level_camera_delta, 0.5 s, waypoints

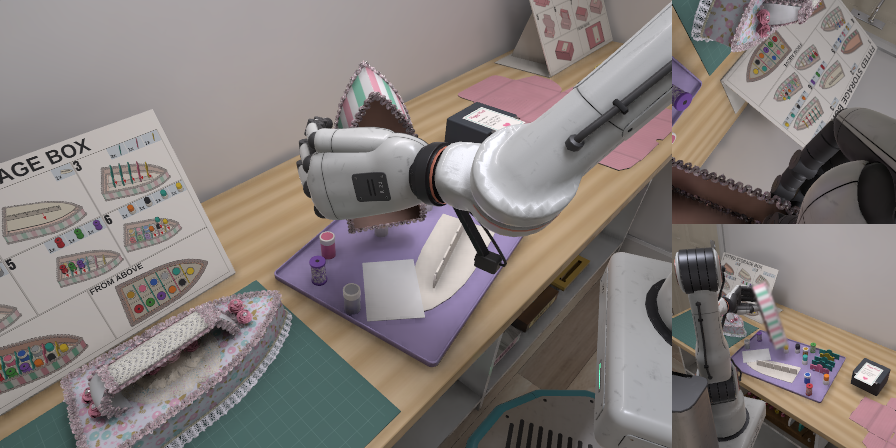R -13 346 557, -15 25 96, -97 14 -19, 0, tips 22 54 176, 31 75 179, 6 73 178, -17 68 172, -39 73 155. Base. Camera 570, -3 64 77, 100 5 0

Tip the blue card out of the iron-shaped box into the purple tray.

R512469561475519496500t499517494i499487495m501495498r500500500
